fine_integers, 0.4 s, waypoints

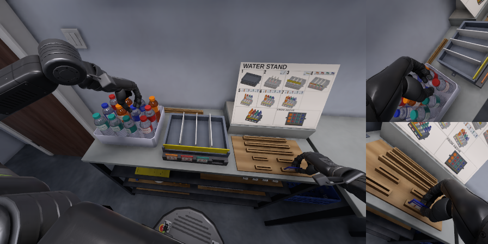R 453 -360 52, 14 3 -99, 97 22 14, 2, tips 15 36 124, 24 53 125, 6 53 125, -10 40 66, -21 39 60. L 369 322 282, 0 0 -100, -98 20 0, 15, tips 15 -32 125, 24 -62 125, 7 -62 126, -10 -40 66, -21 -39 59. Base. Head 19 45. Camera 93 26 587, 63 23 -74, 32 -95 -2
45303,-36002,5161,19044,23840,1680,165,1477,3617,12447,2391,5286,12528,610,5278,12518,-981,4007,6567,-2117,3901,5974,36943,32228,28195,19796,-24369,15,1512,1469,-3159,12451,2367,-6170,12524,650,-6171,12557,-977,-4012,6585,-2105,-3944,5933,0,0,0,3261,7831

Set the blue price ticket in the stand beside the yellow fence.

45277,-36037,5765,19048,23839,1675,0,1682,4944,11936,2217,4744,12285,545,4655,12175,-977,4007,6063,-2027,3954,5588,36954,32228,28195,19795,-24368,12,1457,1480,-3238,12452,2367,-6165,12525,642,-6210,12561,-979,-4014,6582,-2171,-3945,5884,-1,-2,2,3255,7825
